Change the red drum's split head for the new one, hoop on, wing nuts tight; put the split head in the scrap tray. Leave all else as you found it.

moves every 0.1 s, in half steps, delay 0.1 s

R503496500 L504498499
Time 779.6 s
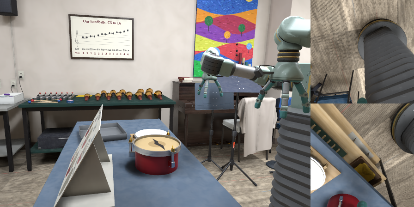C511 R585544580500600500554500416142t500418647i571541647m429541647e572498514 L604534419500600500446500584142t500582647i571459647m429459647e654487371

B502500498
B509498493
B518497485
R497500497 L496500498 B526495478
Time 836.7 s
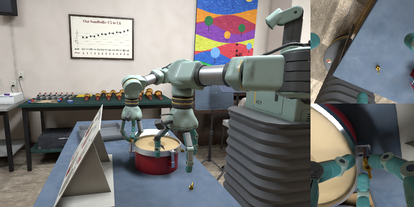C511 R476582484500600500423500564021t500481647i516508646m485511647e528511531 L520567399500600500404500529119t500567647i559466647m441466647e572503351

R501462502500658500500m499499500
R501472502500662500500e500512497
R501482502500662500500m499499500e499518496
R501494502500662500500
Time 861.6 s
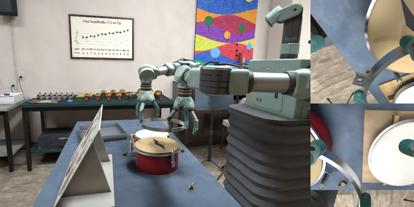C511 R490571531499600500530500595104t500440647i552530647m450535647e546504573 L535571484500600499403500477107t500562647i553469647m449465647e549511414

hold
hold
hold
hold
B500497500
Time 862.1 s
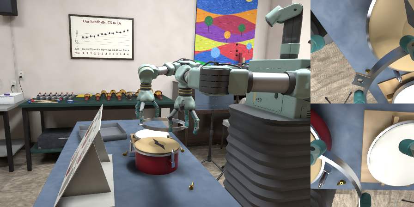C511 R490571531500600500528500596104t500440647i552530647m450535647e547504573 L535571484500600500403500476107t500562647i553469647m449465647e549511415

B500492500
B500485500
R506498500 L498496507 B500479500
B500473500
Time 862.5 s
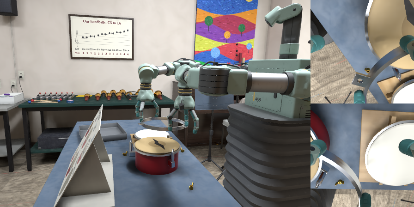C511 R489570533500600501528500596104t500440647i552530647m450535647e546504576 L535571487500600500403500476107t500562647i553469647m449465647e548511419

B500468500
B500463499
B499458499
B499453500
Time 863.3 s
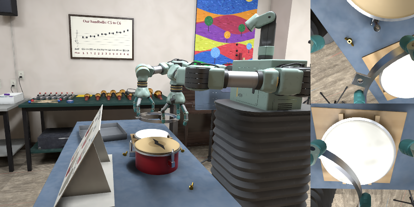C511 R483571568500600500529500596104t500440647i552530647m450535647e540504609 L528571521500600500403500476107t500562647i553469647m449465647e541511452

B500438500
B500436499
B500436499
B499436500
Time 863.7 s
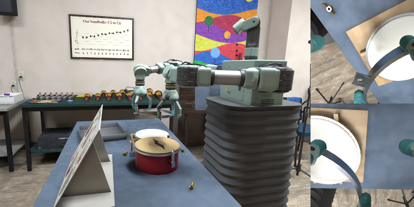C511 R478571593500600500529500596104t500440647i552530647m450535647e535504635 L523571546500600500403500476107t500562647i553469647m449465647e536511477

B499437500
B500437499
B500439499
B500442499
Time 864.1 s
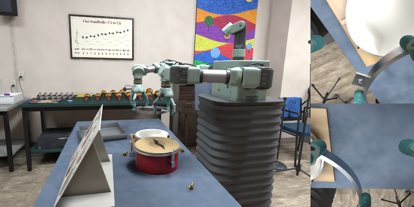C511 R473571619500600500529500596104t500440647i552530647m450535647e530504661 L518571572500600500403500476107t500562647i553469647m449465647e531511503

B499445500
B499448500
B500452500
B500456499
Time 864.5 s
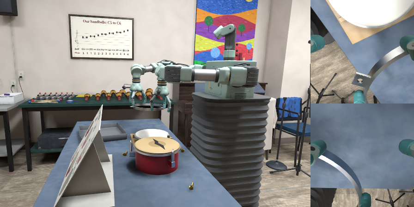C511 R468571643500600500529500596104t500440647i552530647m450535647e525504684 L513571595500600500403500477107t500562647i553469647m449465647e526511526

B500461499
B500466500
B500472500
B499478500
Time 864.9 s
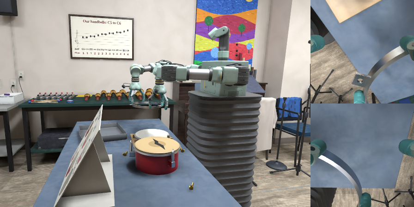C511 R465571660500600500529500596104t500440647i552530647m450535647e522504700 L510571612500600499403500477107t500562647i553469647m449465647e523511542

B500484500
B500490500
B500495500
hold
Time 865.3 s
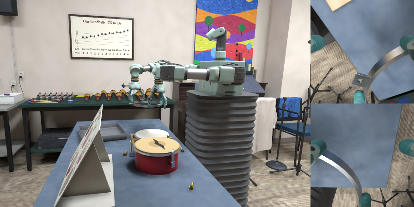C511 R463571667500600500529500596104t500440647i552530647m450535647e521504707 L509571619500600500403500477107t500562647i553469647m449465647e522511549

hold
hold
hold
hold
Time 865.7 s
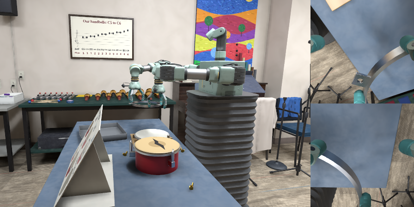C511 R463571666500600500529500596104t500440647i552530647m450535647e521504708 L508571619500600500403500477107t500562647i553469647m449465647e522511550

R507518496 L500516503
R508542493 L500542500
R508584491 L497584497
R506614489 L496614495
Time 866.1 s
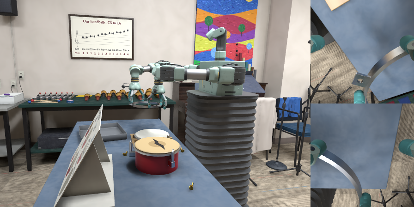C511 R463573667500600500529500596104t500440647i552530647m450535647e520505708 L508573619500600500403500477107t500562647i553469647m449465647e522513550

R506626489 L497624497
R508616491 L497614497
R508578491 L499578498
R509540492 L500540500
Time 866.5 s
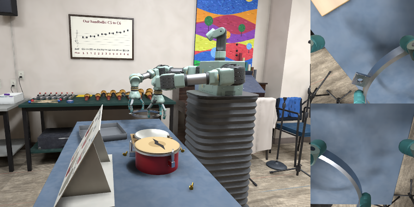C511 R463591666500600500529500596104t500440647i552530647m450535647e519515706 L508591619501600500403501477107t500562647i553469647m449465647e522525550

hold
hold
hold
hold
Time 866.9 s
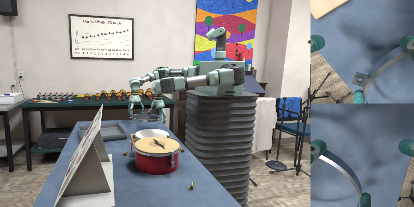C511 R463597666500600500529500596104t500440647i552530647m450535647e519518706 L508597618500600500403500477107t500562647i553469647m449465647e523529550

R505518490500500497500 L495518497503502500500
R504540489502502496500 L491540492504504499500
R505558488 L491558492
R505560490 L493560495
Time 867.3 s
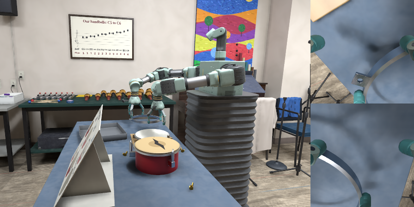C511 R463601666501600501530499595104t500440647i552530647m450535647e518519705 L508601618501600500403501478107t500562647i553469647m449465647e523530550

R506550492502500499500 L496550498503502500500
R508538493 L498538501
R509526492 L500524503
R506516492 L500516503
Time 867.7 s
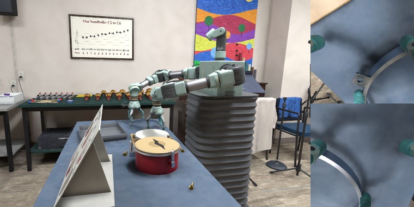C511 R463609665501600502531498595104t500440647i552530647m450535647e517524702 L507609617502600501402502478107t500562647i553469647m449465647e524536550

R506508492
hold
hold
L498496501
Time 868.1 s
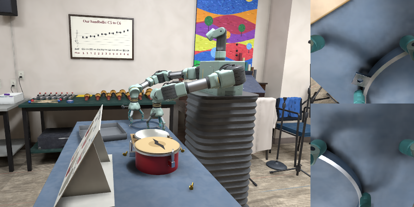C511 R463611665501600502531497595104t500440647i552530647m450535647e516525702 L507611617502600501402502478107t500562647i553469647m449465647e525538550

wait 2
R503496497t500499499m500496500 L503494497m500504501
R497496503t500496499i503501499m497498500 L509494492t500503500i502499500m497502501
R491496511t500493499i506503499m493500500 L515494484t500505499i505497499m494500500
R486490515t500493500m492501500 L520490480t500506500m493500500
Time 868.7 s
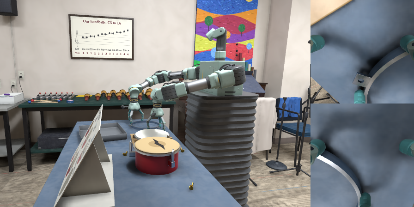C511 R463611666502600502530498595107t500438647i553531647m450534647e516525701 L508611617502600502402502478109t500563647i554469647m448465647e525538549

R489460515t500495500i505503500m492500500 L517460483m494500499
R496426501 L511428482t500502500
R508400469500504500500i501501500m498499500 L507402454500504500500i501499500
R521394429500506500500 L510396414500508500500e494438410
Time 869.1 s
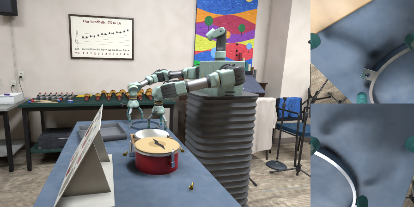C511 R461605667502600502530498595120t500432647i559534647m441534647e516523702 L509605614501600502402502479119t500568647i558467646m441466646e524536546

R532406393500510500500 L512408373500510500500e503440378
R536422368500512500500 L513422348500512500500e517448355
R538436358500514500500 L513438335500512500500
R541446355500514500500 L513446332500514500500
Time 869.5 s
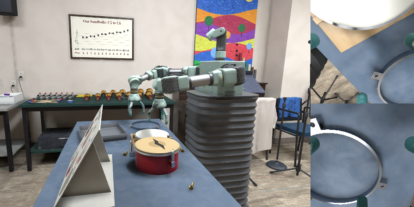C511 R464591651501600501535498594120t500432647i559534647m441534647e514516699 L510591595501600502401501484120t500568647i559466646m441466646e524526529

R543452354500514500500 L515454331498514501500
R543456354498514501500 L515456331497514500500
R543458351498514501500 L516460330497514500500
R545462350498514501500 L515464328497514500500
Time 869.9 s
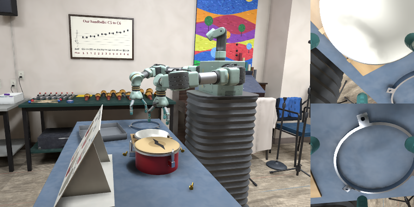C511 R470584628501600501542499591120t500432647i559534647m441534647e508513688 L511584569500600502400500492120t500568647i559466646m441466646e531518504

R545466347500514500500 L514466327500514500500
R546466346500514500500 L514468327500514500500
R545468347500514500500 L512468328500514500500
R546468346498514501500 L512470328498516501500
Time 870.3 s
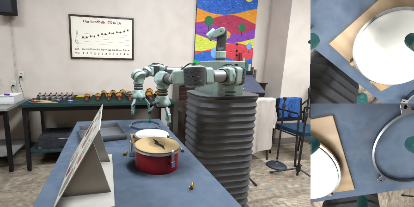C511 R476579604501600501549499587120t500432647i559534647m441534647e502511671 L512579541500600501400500499120t500568647i559466646m441466646e545512482

R545472347498514501500 L512472328497514500500
R546472346498514501500 L513472329497514500500
R546474346498514501500 L513474329497514500500
R545476350498514501500 L512476334498514501500
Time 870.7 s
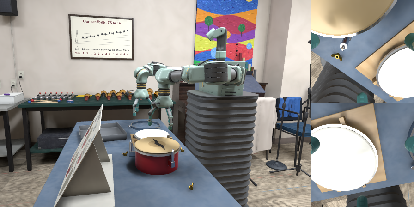C511 R482574579501600501556499583120t500432647i559534647m441534647e500509650 L513575514500600501400500507120t500568647i559466646m441466646e563507468

R540482367498514501500 L510482353498514501500
R533486392 L508486381498512501500
R523492432497508500500 L507490425
hold
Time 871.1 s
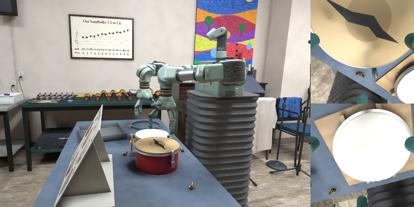C511 R487572558500600501562499579120t500432647i559534647m441534647e503508628 L514573491500600501401500514120t500568647i559466646m441466646e577506460

hold
hold
R501498502 L501498502
hold
